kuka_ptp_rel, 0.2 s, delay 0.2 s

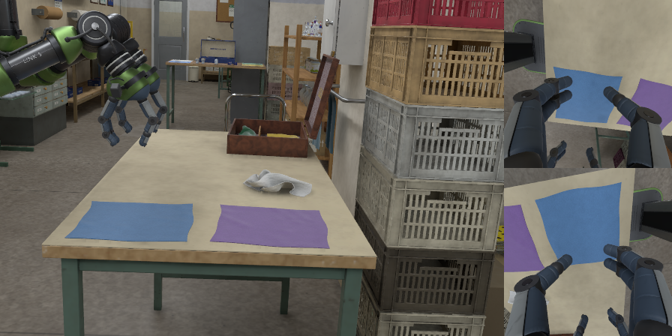R joints -25 -4 120 -18 -80 -154, 460 -82 1042, 0 1 -100, -100 5 0, 46, tips 0 -32 146, 12 31 147, -12 31 147. L joints -26 -3 119 -19 -80 -153, 460 79 1042, 0 1 -100, 100 7 0, 46, tips 0 32 146, 12 -31 147, -12 -31 147. Torso joints 785. Base. Camera 689 -1267 1286, 4 97 -25, 100 -3 5

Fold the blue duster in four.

R: PTP_REL {A1 -0.21, A2 0.02, A3 0.02, A4 -0.17, A5 -0.09, A6 0.14}
R: GRIP(46.3)
L: PTP_REL {A1 0.14, A2 -0.13, A3 0.15, A4 0.11, A5 0.05, A6 -0.10}
L: GRIP(46.2)
SET_base({forward 0.1, left -25.5, turn_left 0.18})
